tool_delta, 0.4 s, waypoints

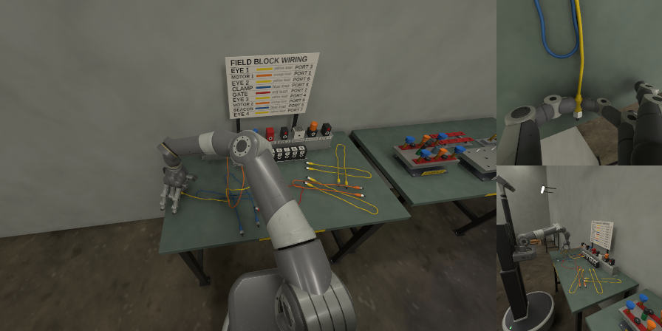R -340 804 556, -9 99 -10, -29 -12 -95, 6, tips 0 -17 157, 30 104 172, 0 12 159, -30 104 172. Base. Head -8 47. Camera 814, 0 73 68, 100 0 0

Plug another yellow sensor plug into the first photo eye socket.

R509483431501498517494t500512494i500495503m500479487r500495503 B500500500
